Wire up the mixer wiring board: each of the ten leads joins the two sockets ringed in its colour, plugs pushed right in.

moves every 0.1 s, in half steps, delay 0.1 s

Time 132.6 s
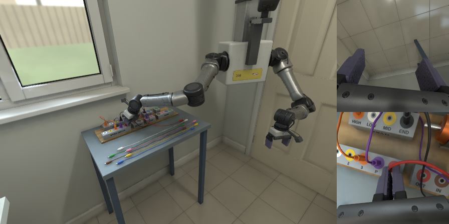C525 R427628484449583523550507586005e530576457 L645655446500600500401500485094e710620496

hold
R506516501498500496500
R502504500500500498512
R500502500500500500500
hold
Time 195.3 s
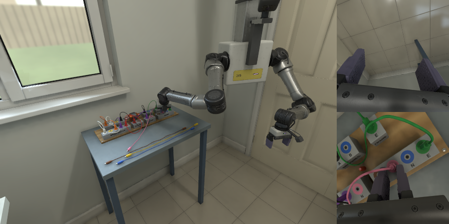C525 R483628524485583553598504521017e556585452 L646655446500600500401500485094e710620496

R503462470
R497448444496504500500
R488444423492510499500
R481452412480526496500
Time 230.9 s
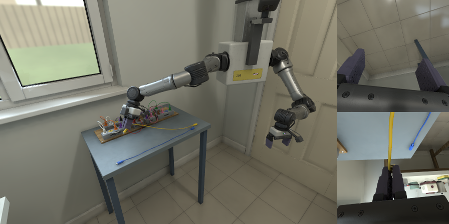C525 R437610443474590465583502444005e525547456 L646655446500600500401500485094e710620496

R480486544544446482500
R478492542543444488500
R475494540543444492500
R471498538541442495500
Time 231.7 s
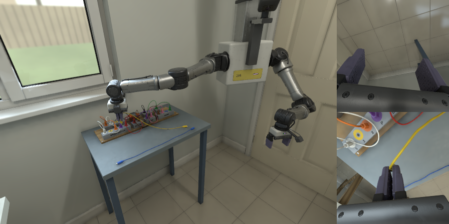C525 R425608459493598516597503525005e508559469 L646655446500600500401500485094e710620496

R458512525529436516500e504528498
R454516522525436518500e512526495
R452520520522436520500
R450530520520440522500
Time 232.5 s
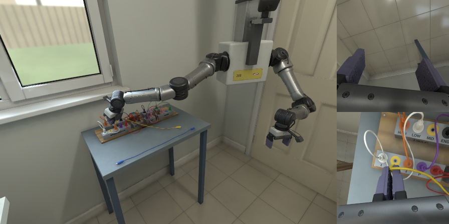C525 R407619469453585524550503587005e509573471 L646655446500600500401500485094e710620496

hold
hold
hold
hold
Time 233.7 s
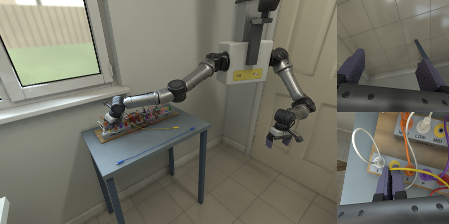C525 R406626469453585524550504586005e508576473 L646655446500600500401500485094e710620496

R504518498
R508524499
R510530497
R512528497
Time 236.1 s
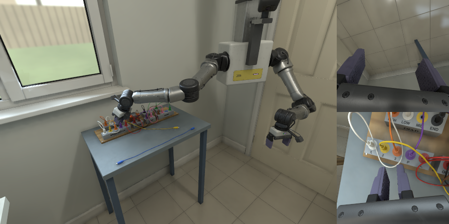C525 R426614470457588520548504587017e528564455 L646655446500600500401500485094e710620496

R617488544478484452500e524416480
R609494543478480446500e498422498 Le498500500
R603500539479478442500e483430509
R595506536481474438500
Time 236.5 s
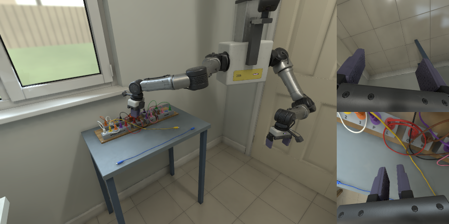C525 R449612478488599502538503592017e530548453 L646655446500600500401500485094e710620496

R590508532483472438500
R582510525487470437500
R577514517489470437500
R569518510493468437500
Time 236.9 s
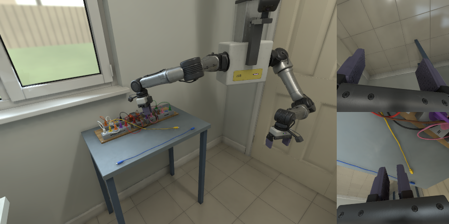C525 R467613484531595493519501598017e523543458 L646655446500600500401500485094e710620496

R566520504495466437500
R564526499499464438500e466514521
R565532495503464440500e470514520
R565540493504468450500e485526509
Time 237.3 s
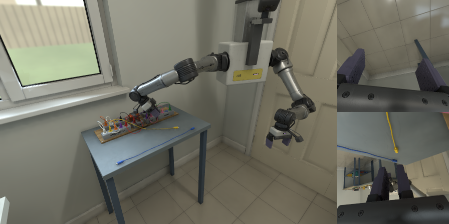C525 R481618484570572504495500600017e516546462 L646655446500600500401500485094e710620496

R563548495505474462500
R550548500504486478500
R534540505
R516522503
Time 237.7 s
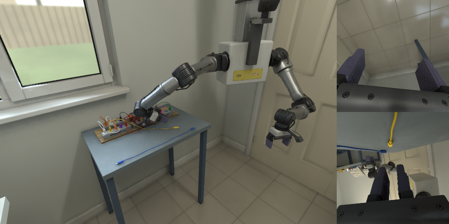C525 R493628484583553518479500598017e518553461 L647655446500600500401500485094e710620496

R504508502500500500500
hold
R500500500
R504502500500500500495
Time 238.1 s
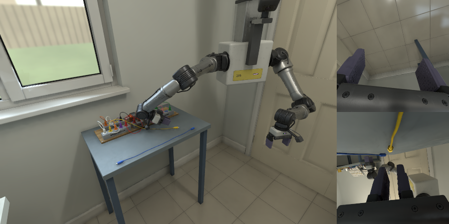C525 R494630484583553518479500598017e518554461 L646655446500600500401500485094e710620496

R518512504500496500500
R533522509500494500500
R539530509500494500500
R533534509500494500500
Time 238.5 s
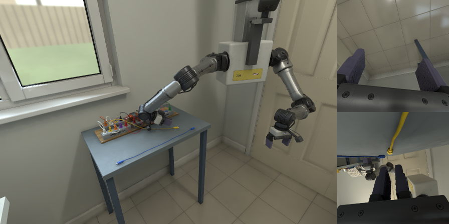C525 R499633485583553520477500597012e521556459 L646655446500600500401500485094e710620496

R520530506
R510524503500498500500
R502518500
R500512500
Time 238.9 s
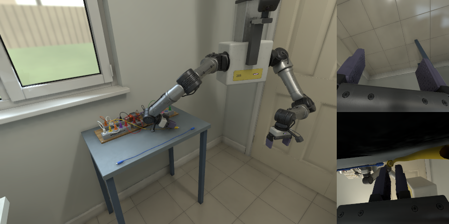C525 R503639487582553522474500597012e522560458 L646655446500600500401500485094e710620496

R500506500
hold
hold
R498500500500500502488
hold
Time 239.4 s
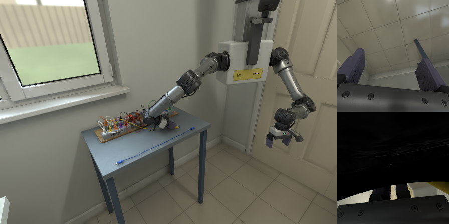C525 R503640486582553522474500597013e522560458 L646655446500600500401500485094e710620496

hold
hold
hold
hold
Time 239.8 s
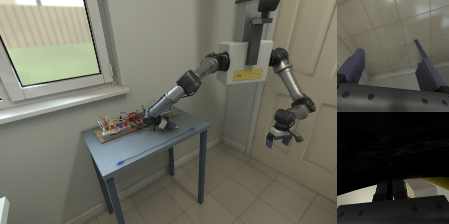C525 R502640486582553522474500597005e522560458 L646655446500600500401500485094e710620496

hold
hold
R492478499e494482501
R478454498e490466503
R454434500e483458509
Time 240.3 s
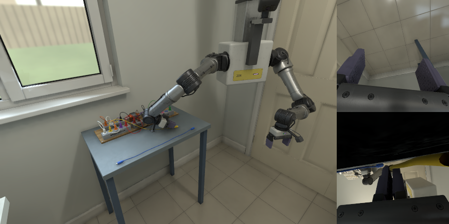C525 R501635486582554522474500597005e522556458 L646655446500600500401500485094e710620496

R432424502498502506500
R409424508495510518500
R397430511493516532500
R390440517494520544500
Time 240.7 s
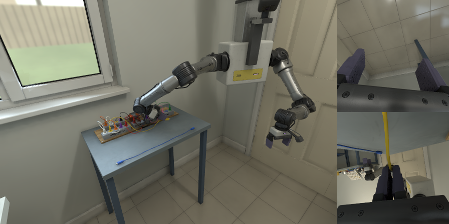C525 R483620488575564515480500598005e515548462 L646655446500600500401500485094e710620496

R392450517494524552500e476456522
R396460517495526556500e485462517
R400468516499528560500e491474509
R402476514503528562500e502486500
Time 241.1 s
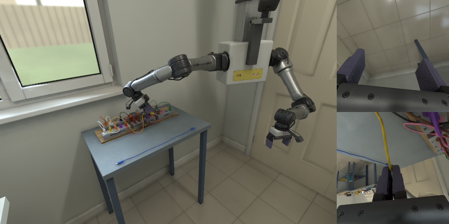C525 R461611491547588502499499600005e512540466 L646655446500600500401500485094e710620496

R404482514507528563500e508494495
R407488512511528563500
R407492510513530563500
R405500510517530564500
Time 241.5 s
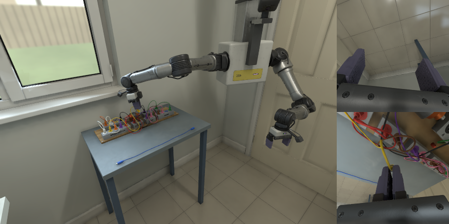C525 R441607494505600503520496598005e513541465 L646655446500600500401500485094e710620496

R405510508521530562500
R401520508525528558500
R399528508526528554500
R403540510520522544500e478586524
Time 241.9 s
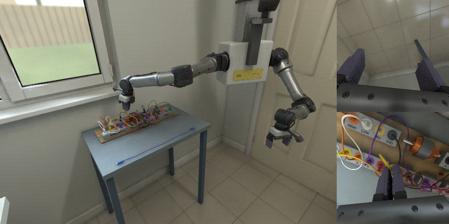C525 R421610496467592522542494590005e514556464 L646655446500600500401500485094e710620496

R415552511516516529500e467574539
R439552511509508517500
R463546507
R486530503
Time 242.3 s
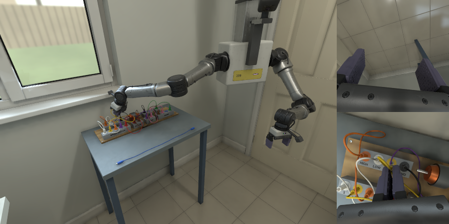C525 R407621498457585531550494587005e507568471 L646655446500600500401500485094e710620496

hold
R500502500
hold
hold
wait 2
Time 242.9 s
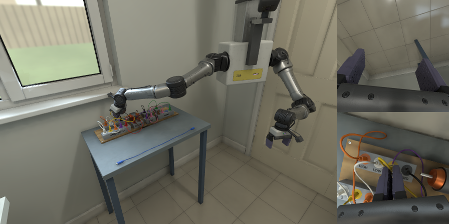C525 R407622498456585531550494587005e507569472 L646655446500600500401500485094e710620496

R500502500
hold
hold
hold
R493506493
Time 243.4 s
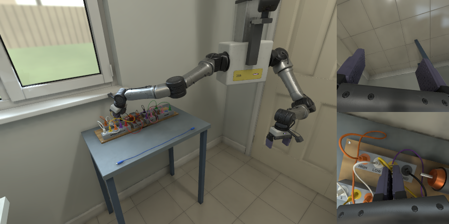C525 R407622498456585531550494587005e507569472 L646655446500600500401500485094e710620496

R485510489
R487514491
R494516498
R508512505
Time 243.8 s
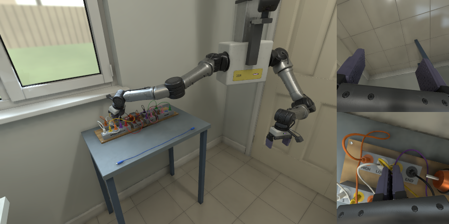C525 R405624496457585531550494587005e505571474 L646655446500600500401500485094e710620496

R517506511
R521500514
R519500514
hold
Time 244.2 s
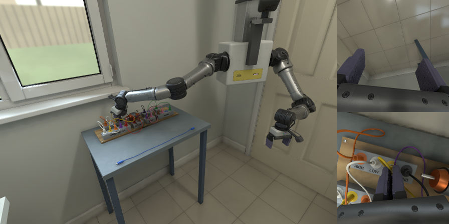C525 R408625499456585531550494587005e508571472 L646655446500600500401500485094e710620496

R498500500
R492498495
R490500495
R494506496
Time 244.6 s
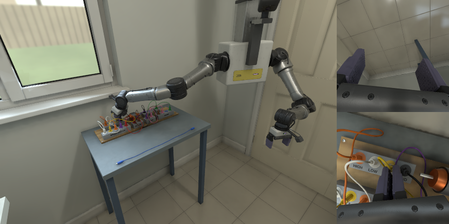C525 R407625498456585531550494587005e507571472 L646655446500600500401500485094e710620496

R500510498
R504514498
R504520498
R506526499
